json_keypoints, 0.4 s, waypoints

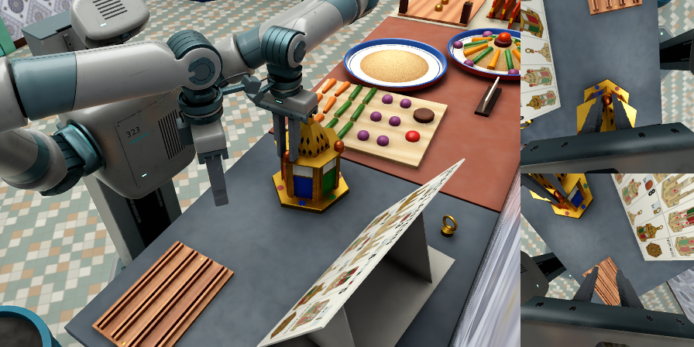R 467 -96 240, 0 0 -100, 82 -58 0, 42. L 434 141 150, 0 -1 -100, -100 -9 0, 22. Base. Camera 939 -449 794, -53 52 -67, 75 66 -8
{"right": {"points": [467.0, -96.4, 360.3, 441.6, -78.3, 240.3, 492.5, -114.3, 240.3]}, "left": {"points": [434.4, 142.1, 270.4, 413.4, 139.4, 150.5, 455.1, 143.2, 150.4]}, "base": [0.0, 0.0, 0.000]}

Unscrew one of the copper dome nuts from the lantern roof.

{"right": {"points": [467.3, -96.3, 360.3, 441.8, -78.5, 240.2, 492.9, -114.4, 240.3]}, "left": {"points": [433.9, 141.8, 271.1, 419.3, 130.9, 151.1, 448.7, 150.9, 151.0]}, "base": [-0.3, 0.0, 0.000]}
